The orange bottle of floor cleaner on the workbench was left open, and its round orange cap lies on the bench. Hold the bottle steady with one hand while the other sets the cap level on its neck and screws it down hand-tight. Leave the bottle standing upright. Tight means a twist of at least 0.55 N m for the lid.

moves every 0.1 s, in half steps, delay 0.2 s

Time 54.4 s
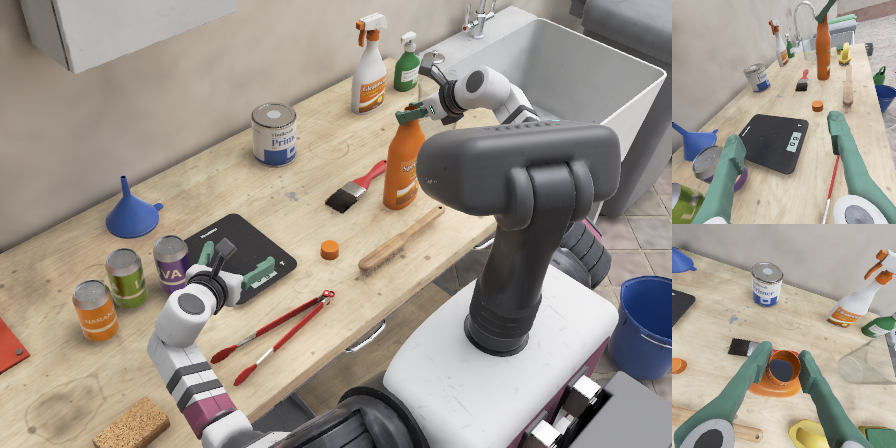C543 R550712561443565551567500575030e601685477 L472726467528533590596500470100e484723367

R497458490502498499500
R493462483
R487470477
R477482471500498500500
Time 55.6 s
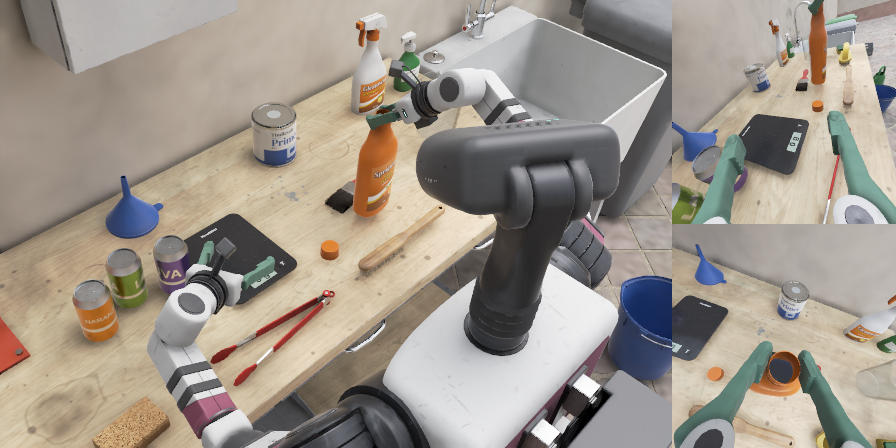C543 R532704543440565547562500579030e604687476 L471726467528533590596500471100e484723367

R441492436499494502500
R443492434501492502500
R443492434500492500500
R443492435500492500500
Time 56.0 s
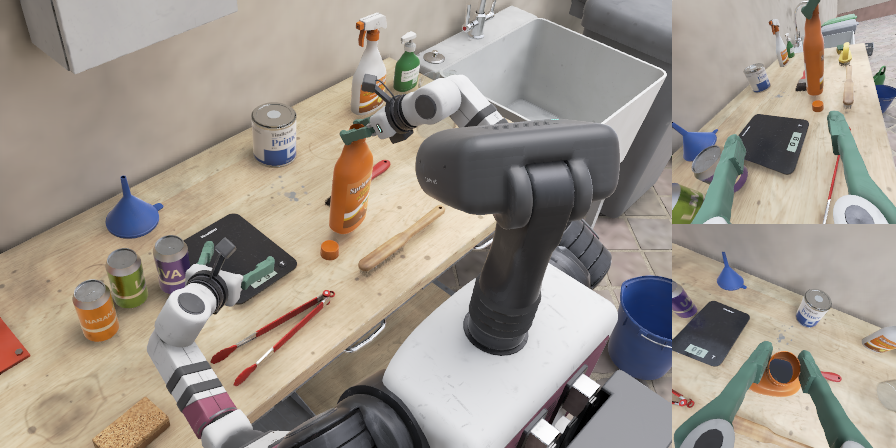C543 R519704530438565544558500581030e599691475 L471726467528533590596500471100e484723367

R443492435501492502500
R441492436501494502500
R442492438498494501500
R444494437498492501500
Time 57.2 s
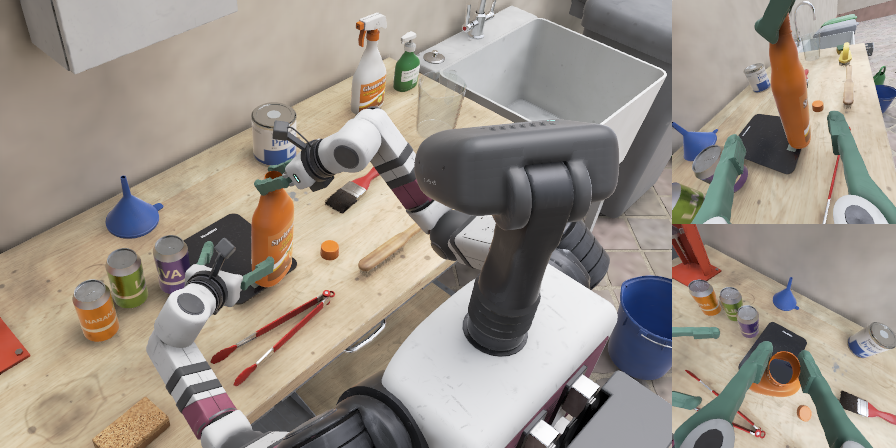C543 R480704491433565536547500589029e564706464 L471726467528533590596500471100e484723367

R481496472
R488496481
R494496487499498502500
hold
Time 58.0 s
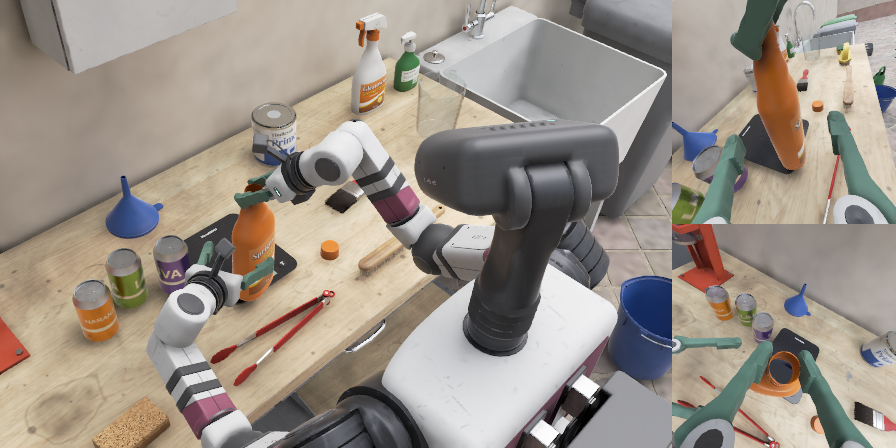C543 R473705484431564533544500590029e556709457 L471726467528533590596500470100e484723367

hold
L502498499
L504500505
L508502512502504499500
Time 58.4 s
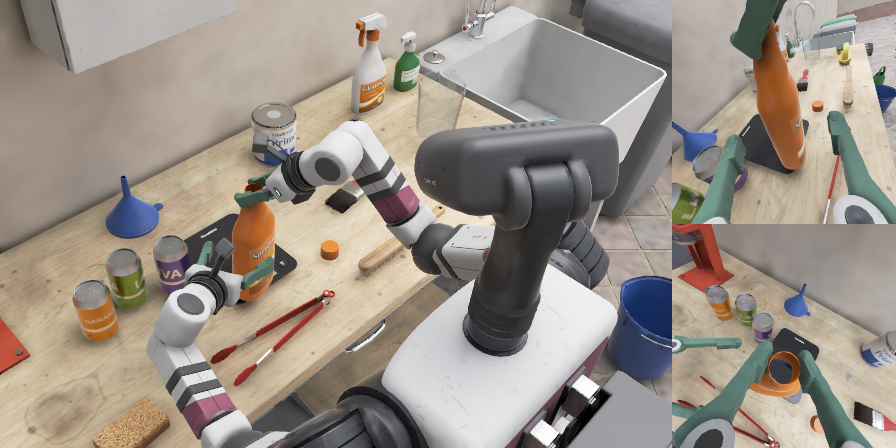C543 R473704484431564533544500590029e556709457 L471726467528533590596500470100e484723367

L511506522502506499500
L512510532502506499500
L514514540502506499500
L517514543504508499500
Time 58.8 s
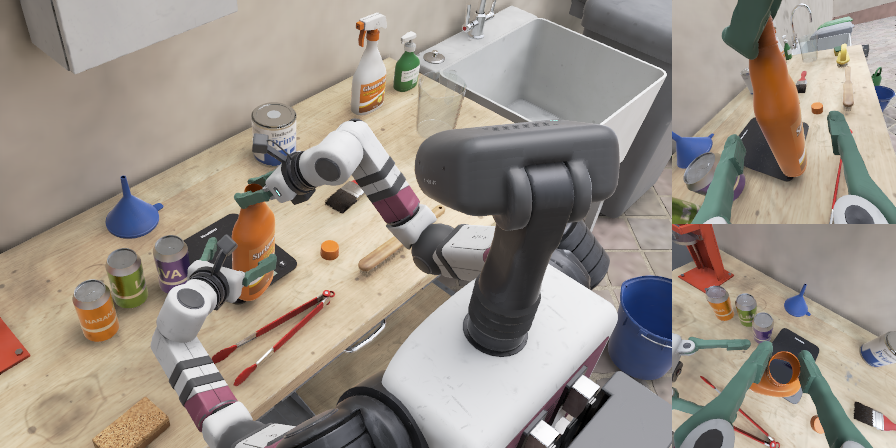C543 R473704484431564533544500590029e556709457 L473728471531532590595500468100e484721369

L517512543504508499500
L515512537502506501500
L513510530501506502500
L508508521500504500500
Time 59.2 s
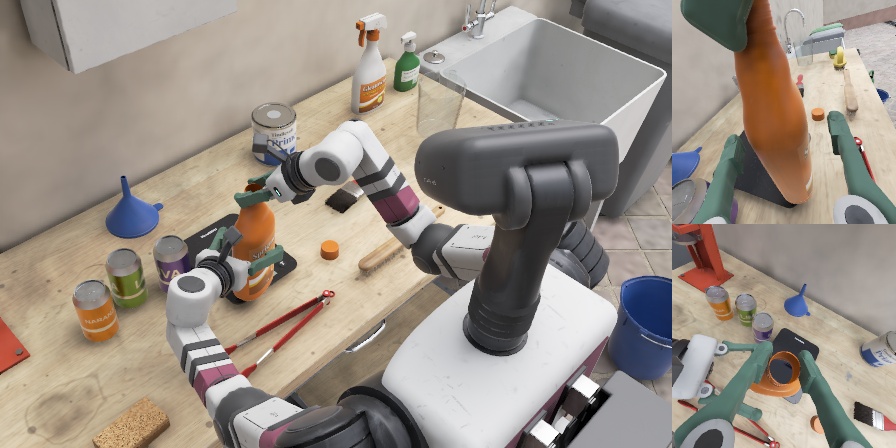C543 R473704484431564533544500590029e556709457 L476731481537529588592499462100e483714378

L505504511
L503502503
hold
L503498497
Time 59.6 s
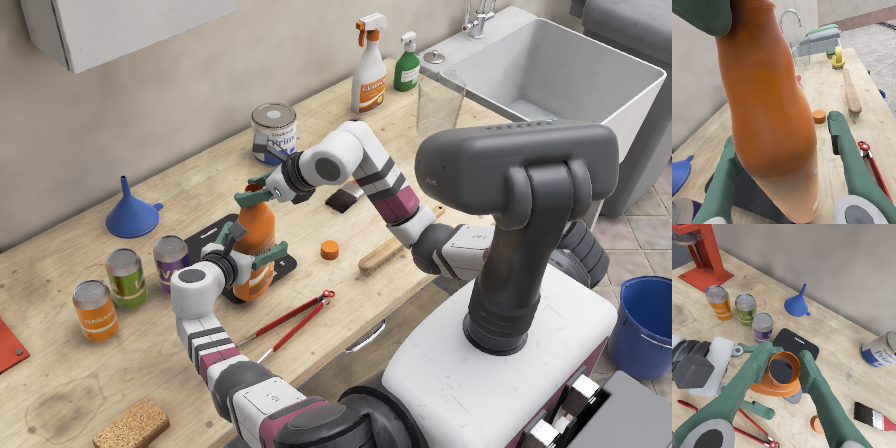C543 R473705484431564533544500590029e556709457 L477733486539529587591499459100e482708385

hold
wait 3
L503494495
hold
L503496497
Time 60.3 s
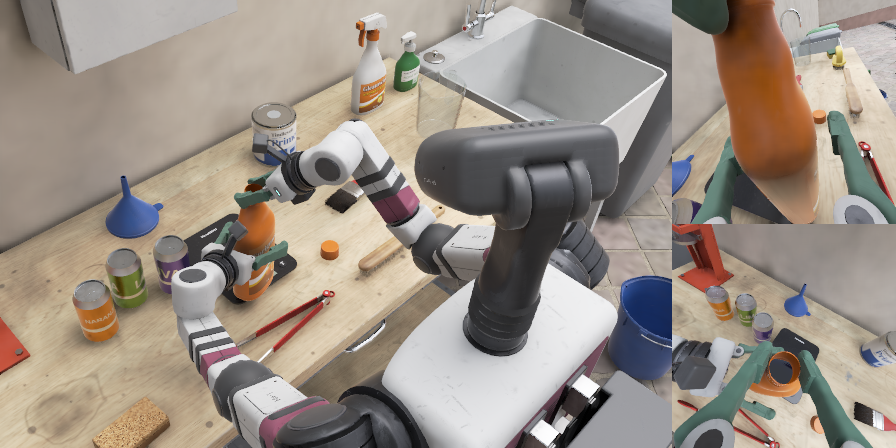C543 R473705484431564533544500590029e556709457 L477733486539529587591500459100e482708385

L503498497
hold
L501498498500502500460
L501498498500502500460
L501496498501500502460
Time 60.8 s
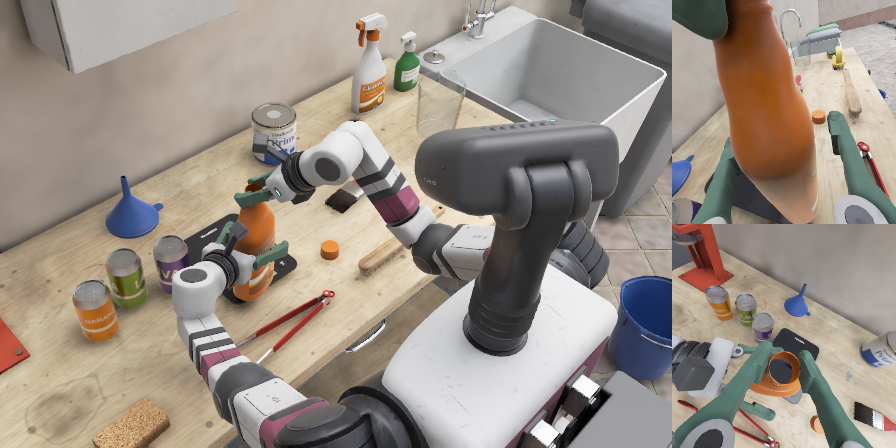C543 R473704484431564533544500590029e556709457 L478733486539529587591499459100e483708384

hold
hold
L503498497502500499460
L503498497502500499460
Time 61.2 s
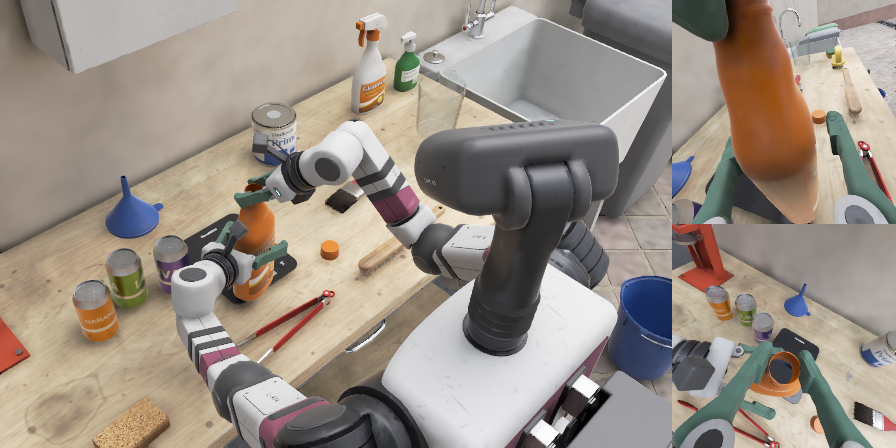C543 R473705484431564533544500590029e556709457 L477733486539530587591500459094e482708385

L501498498500500500467
hold
hold
hold
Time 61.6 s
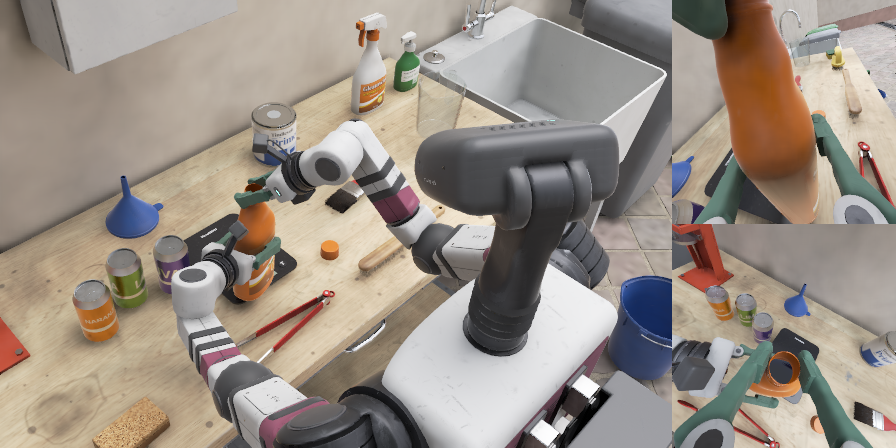C543 R474705484431564533544500590029e556709457 L478733486539529587591500459060e483708385

hold
hold
hold
hold
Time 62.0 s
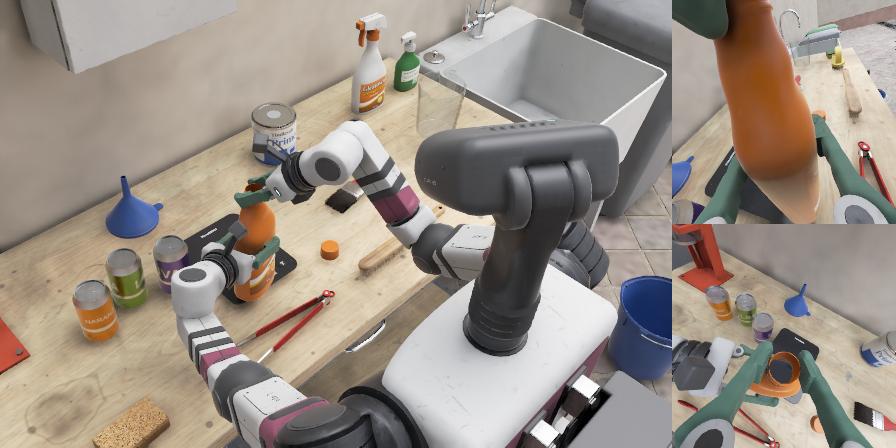C543 R473704484431564533544500590029e556709457 L478733486539529587591500459059e482708385

R501498498500500500535
hold
hold
hold
hold
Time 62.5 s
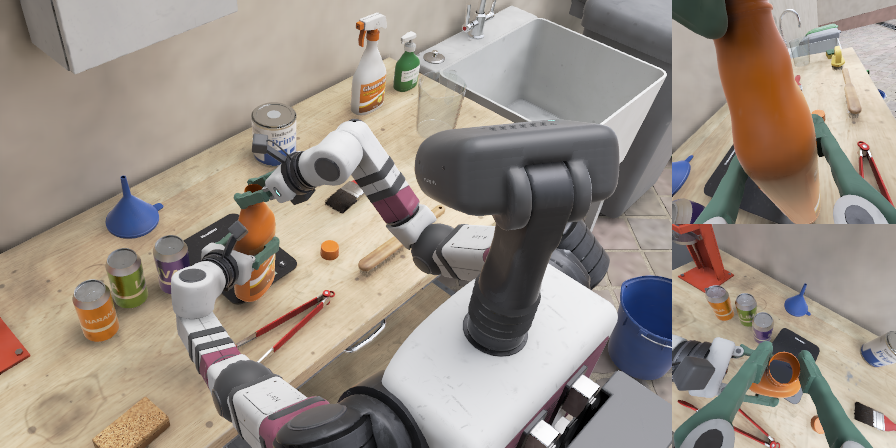C543 R473704484431564533544500590031e556709457 L478733486539530587591500459058e482708385

hold
hold
hold
R503496495
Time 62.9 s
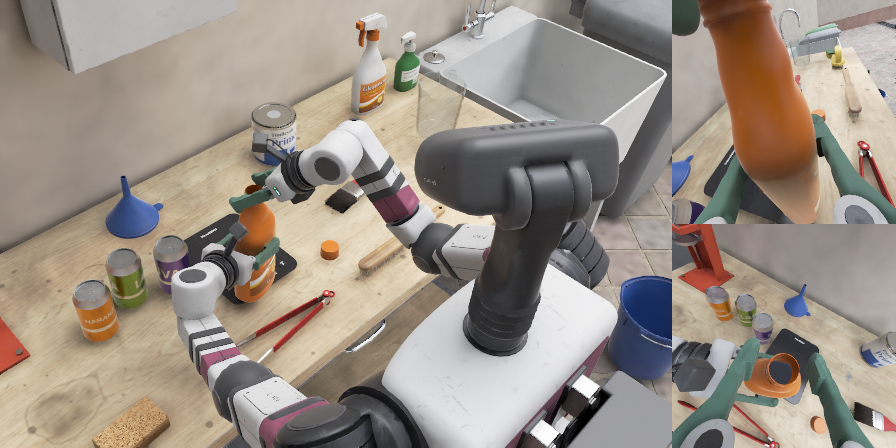C543 R473704484431564533544500590063e556709457 L478733486539529587591500459058e482708385

R505492494
R508484493
R510476493
R518474490
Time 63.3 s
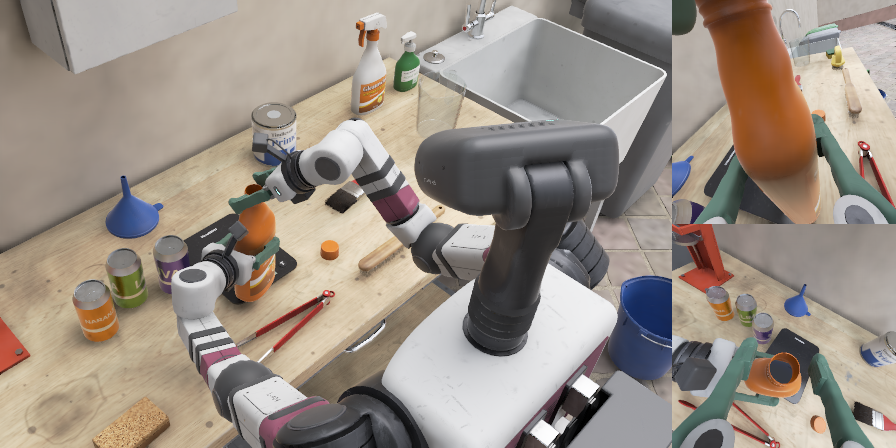C543 R474704484431564533544500590064e556708458 L478733486539529587591500459058e482708385

R530478487499498496500
R543492489495496491500
R555514494491496484500
R563538502487496479500
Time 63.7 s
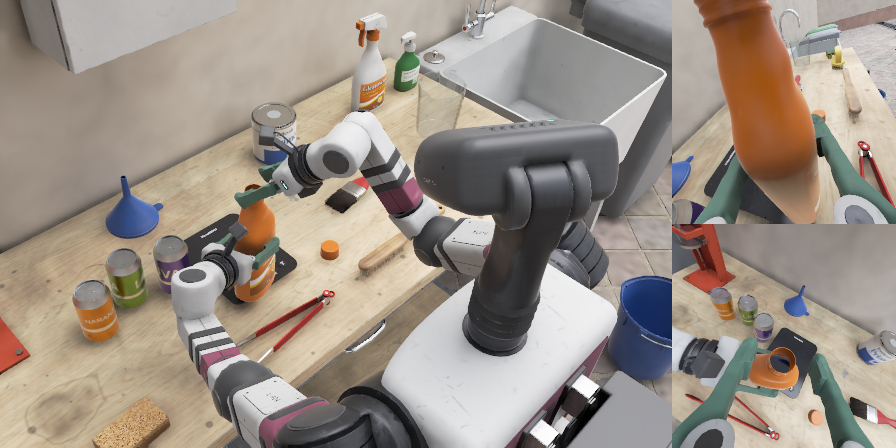C543 R477699483432565533544500590064e557706460 L478733486539529587591500459058e482708385

R564558512486496475500
R560572526485498471500
R551576537483500472500
R540578544484502474500
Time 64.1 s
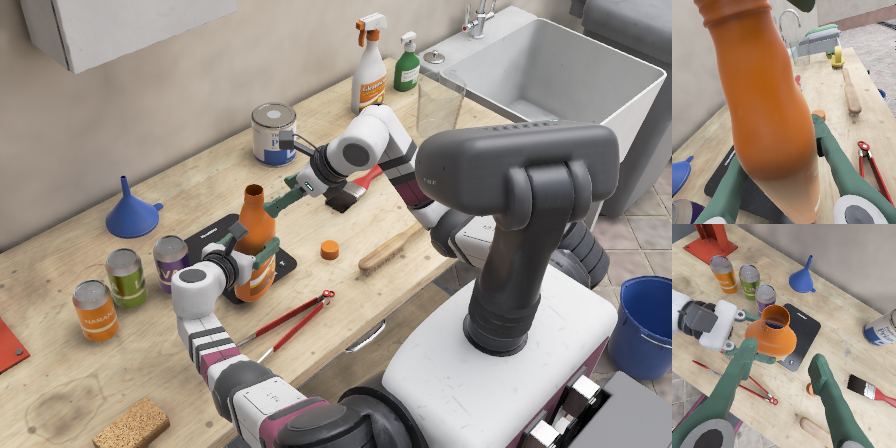C543 R490707484442577525541502591064e566706465 L478733486539529587591500459058e482708385

R533578549486504475500
R532578551489506476500
R530578554492506479500
R528578552494506481500
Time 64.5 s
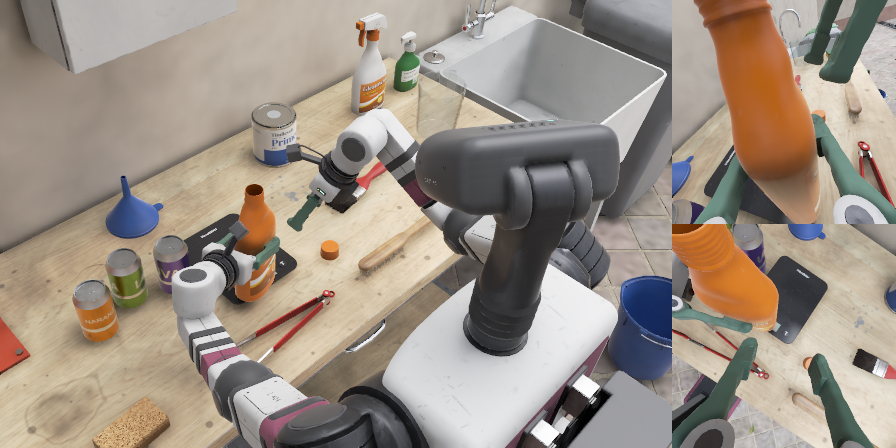C543 R499725494459590515543505590064e570705466 L478733486539529587591500459058e483708385

R530578552494508481500
R531574547497506482500
R530564539499504484500
R524548526499504488500
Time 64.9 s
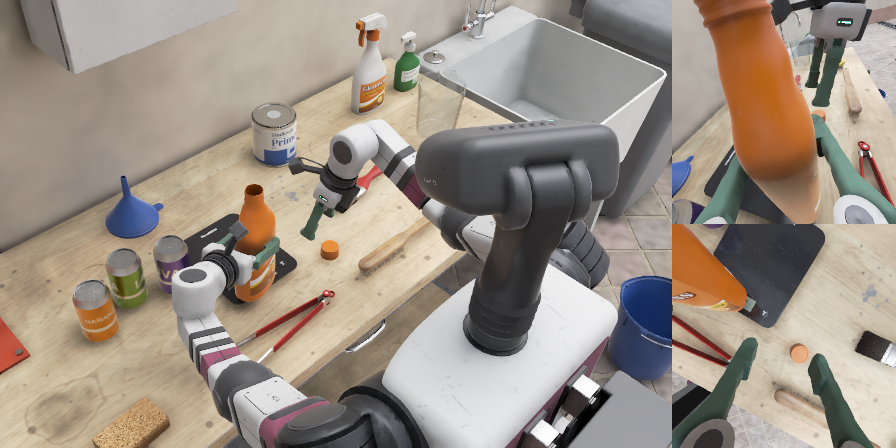C543 R506743506475596509547504588064e568703467 L478733486539529587591500459058e483708385

R515528514500504494500
R510514505503502497500
hold
hold
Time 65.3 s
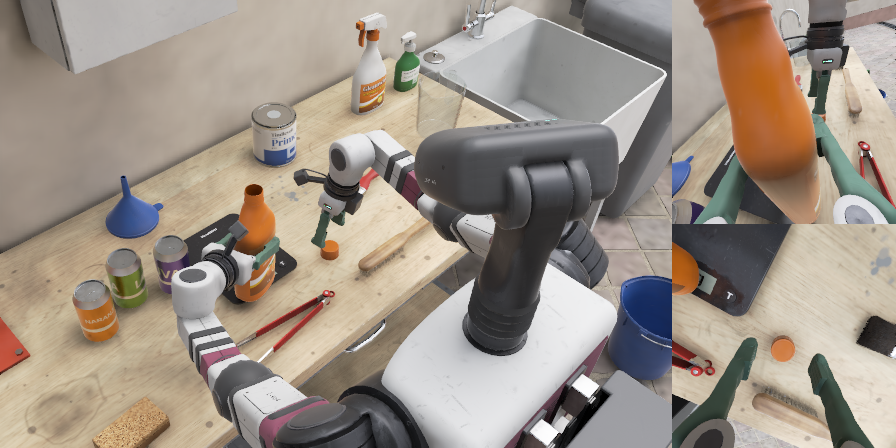C543 R511755513484598508550501586064e565700468 L478733486539529587591500459058e483708385

R499496498500500500500
hold
hold
hold
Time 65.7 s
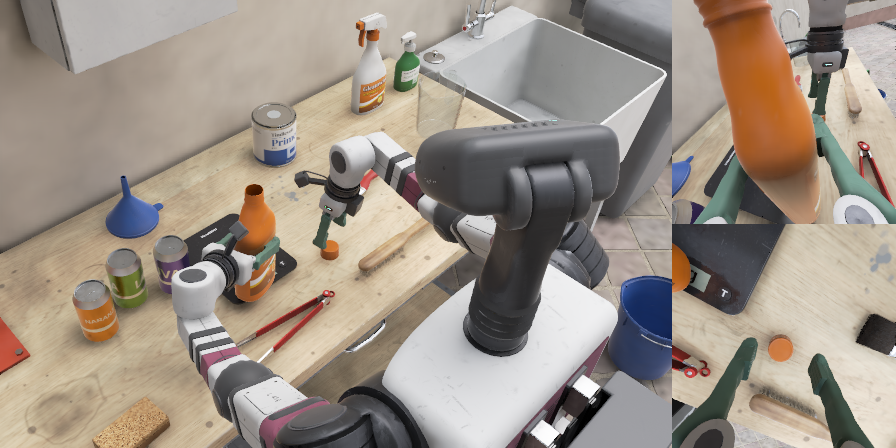C543 R511756513485599509550500586064e565700468 L478733486539529587591500459058e482708385

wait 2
R503496495
hold
R503496497
hold
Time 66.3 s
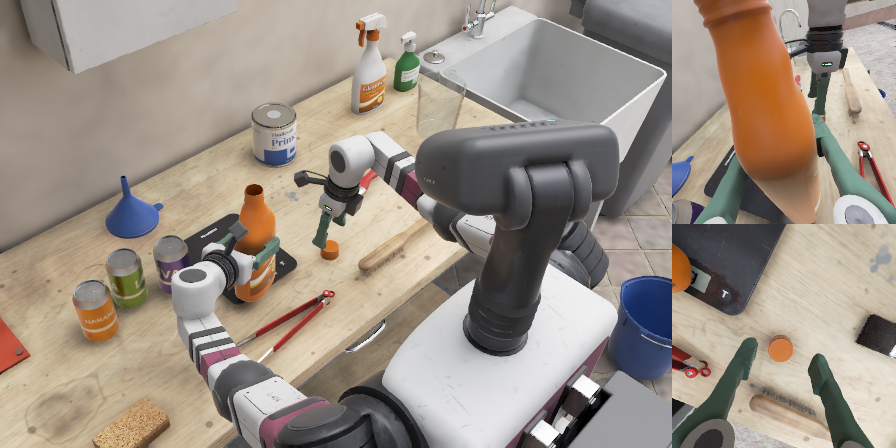C543 R511755513485599508550500586064e565700468 L478733486539529587591500459058e482708385

hold
R501502498
R501508498
R501516496
R501522496
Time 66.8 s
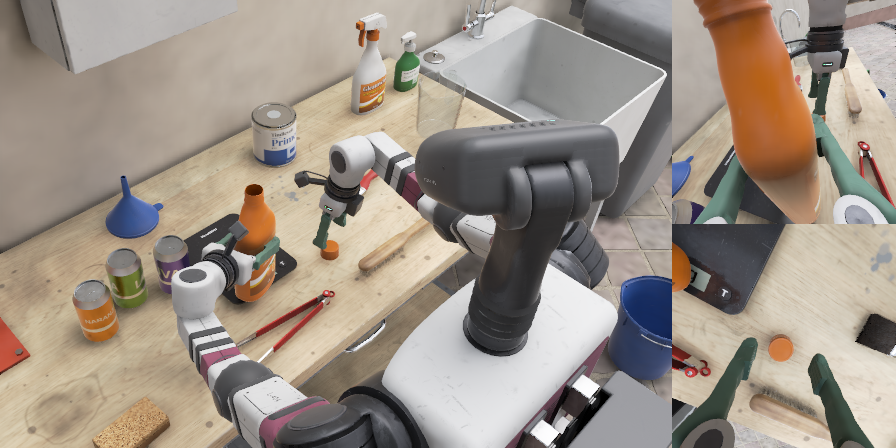C543 R511756513485599508550500586064e565700468 L478733486539529587591500459058e482708385

R503526495
R503528495
R503528497
R501524498
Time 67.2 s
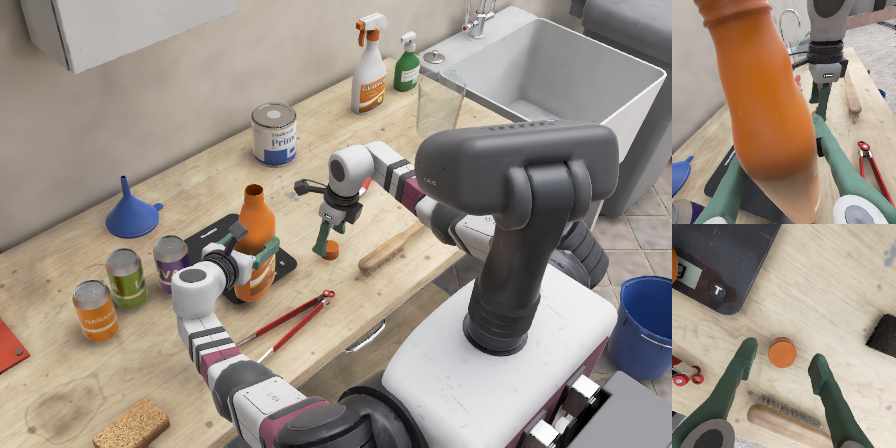C543 R511761513485599508550500586064e564701467 L478733486539529587591500459058e482708385

R501520498
R501516498
R501508498
R501504498
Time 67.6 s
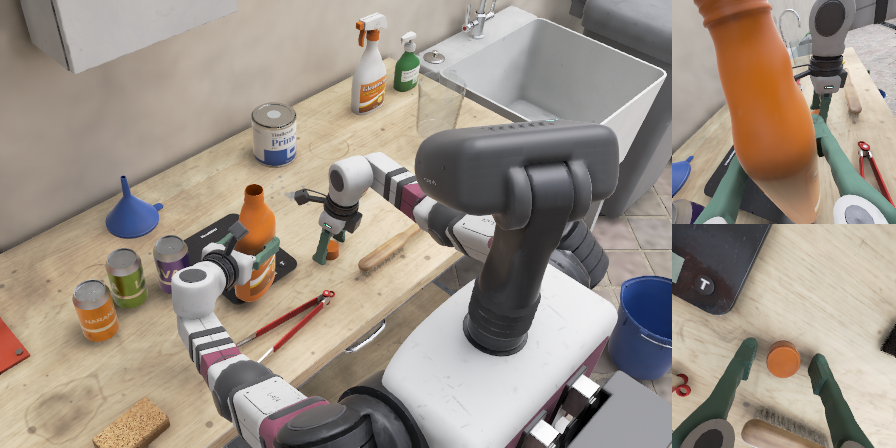C543 R511767512485599508550500586064e563701467 L478733486539529587591500459058e483708385

hold
hold
hold
R501498498500500500460
R501498498500500500460
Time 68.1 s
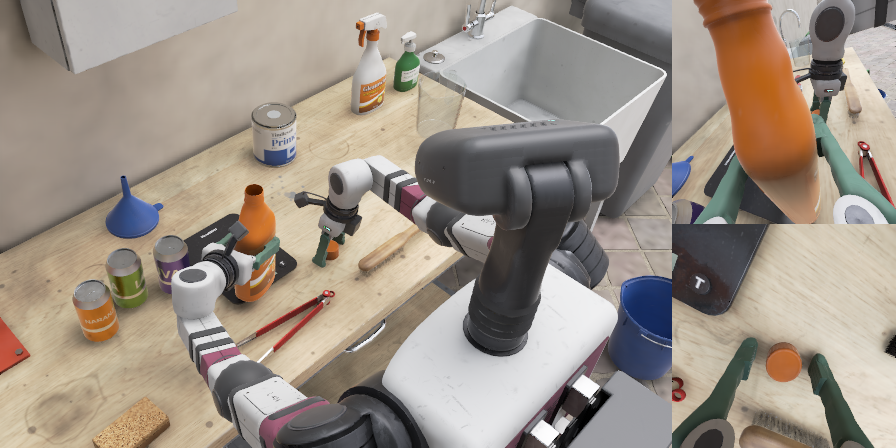C543 R511769512485599508550500586064e562701467 L478733486539529587591500459058e482708385

R501498498500500500460
hold
hold
R501498498500500500460
R501498496500500500460
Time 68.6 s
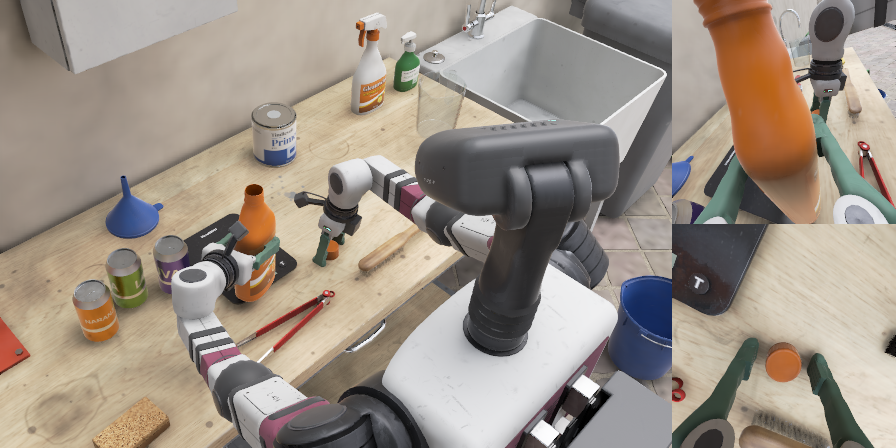C543 R511769513485599508550500586059e562701467 L478733486539529587591500459058e482708385

hold
hold
hold
hold
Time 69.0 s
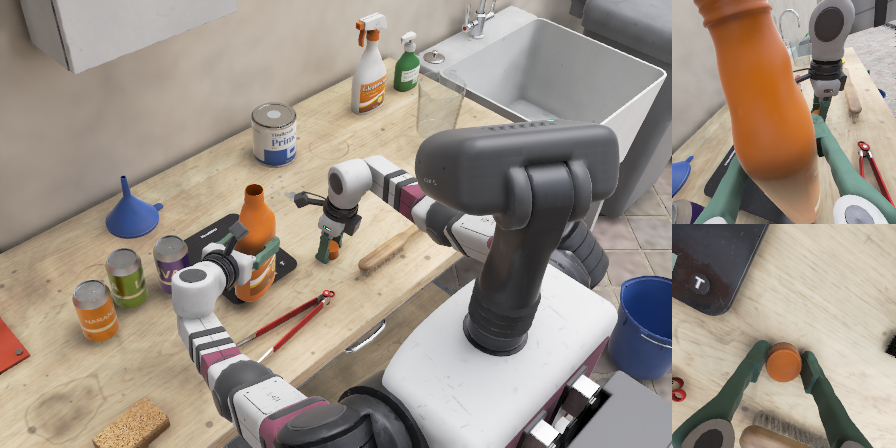C543 R511769512485599508550500586038e562701467 L478733486539529587591500459058e483708385

hold
hold
hold
R502492499
R502486499
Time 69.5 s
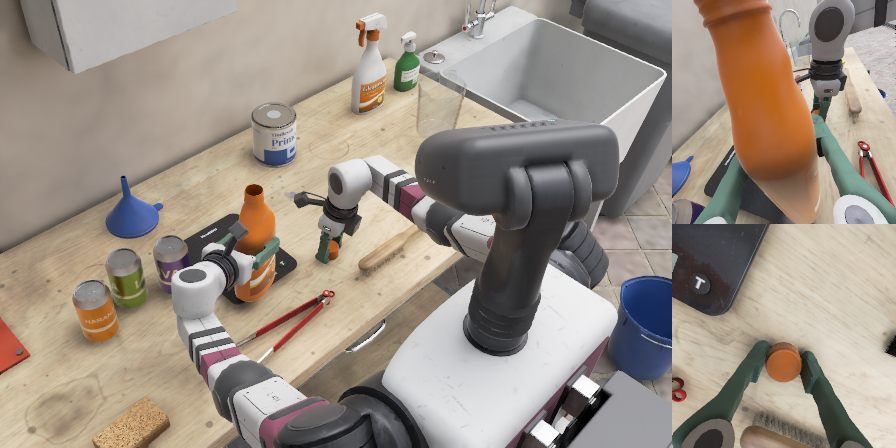C543 R511769512485599508550500586037e562701467 L478733486539529587591500459058e482708385

R499476498501498502500
R499466496501496502500
R492452494498490501500
R485438490496484501500
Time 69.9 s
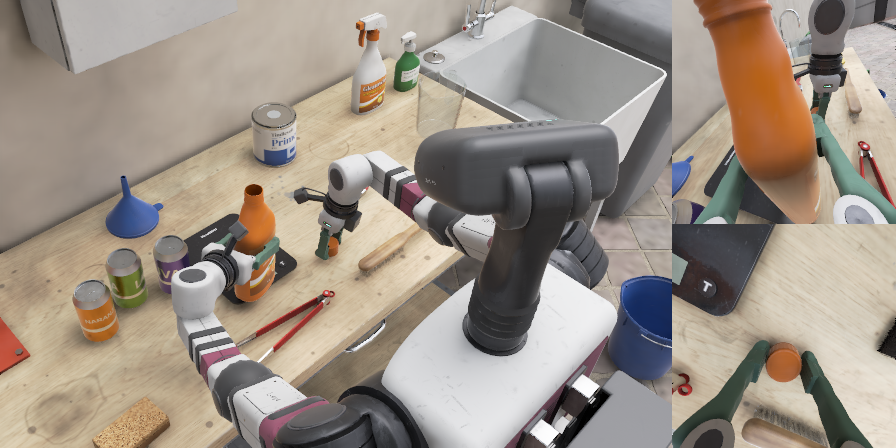C543 R511765513485598508549500587037e563701467 L478733486539529587591500459058e482708385

R477426486494476502500
R472420483494468502500 L501496496501500498500
R470414482494466502500 L503494497
R471412479495466504500 L503494497
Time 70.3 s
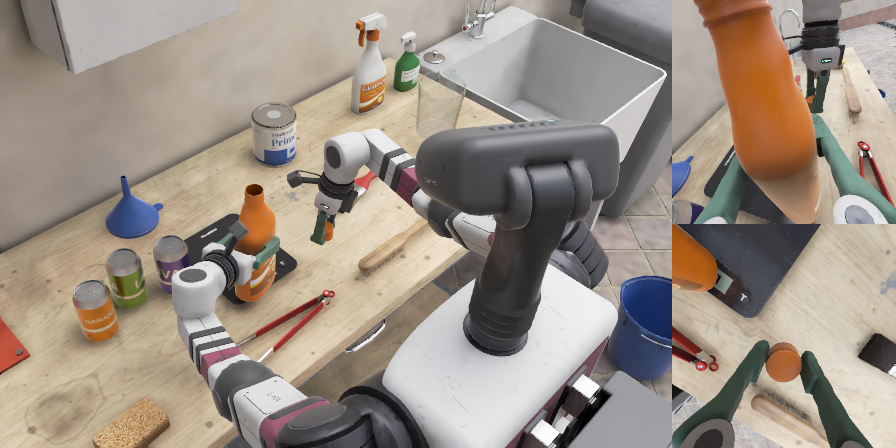C543 R507751511483598503536503593037e562698469 L478733486539529587591500459058e482708385

R470412477493464504500
R472412477495464504500 L503496497501500498500
R472410477495464506500 L501494498
R472410475495464506500 L501494498
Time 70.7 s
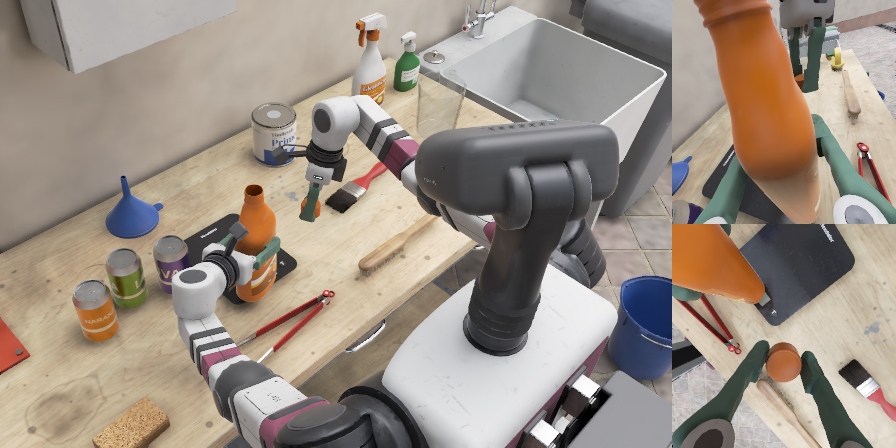C543 R500732507481598494509508599037e557688472 L478733486540528587591499459058e483708385

R473412473497466505500
R472412469498466507500 L503494497502500499500
R471416465498464507500
R468422462500466506500
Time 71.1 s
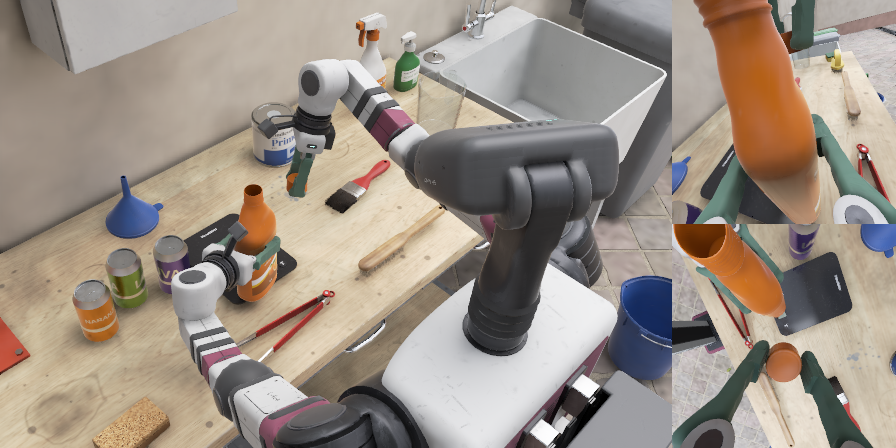C543 R493713502479597486482510598037e551676473 L478733486540528587591498459058e483708385

R466434462500470508500
R466446464500474508500
R474464470502480506500
R484480480501488504500
